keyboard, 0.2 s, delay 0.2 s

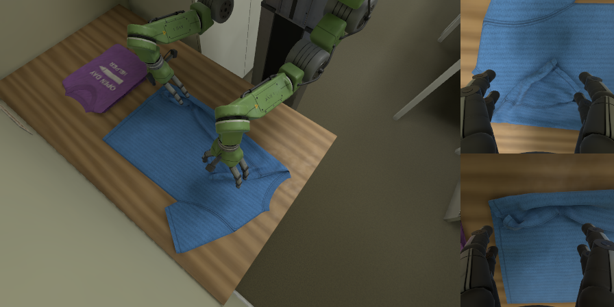R -228 728 607, 9 99 11, 79 0 -62, 126, tips 18 -74 147, 18 74 146, -18 74 147, -18 -74 147. L -9 713 271, -8 99 -11, -79 0 62, 124, tips 19 70 147, 18 -70 147, -18 -70 147, -18 70 147. Base. Camera 1576, 1 91 41, 100 -1 0

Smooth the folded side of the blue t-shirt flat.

R> a3 w3 q3 x7 thumb 0 9 0 index 0 -9 0 middle 0 -9 -1 ring 0 7 0 L> d11 e3 l1 x12 thumb 0 -7 0 index 0 8 0 middle 0 8 0 ring 0 -7 0
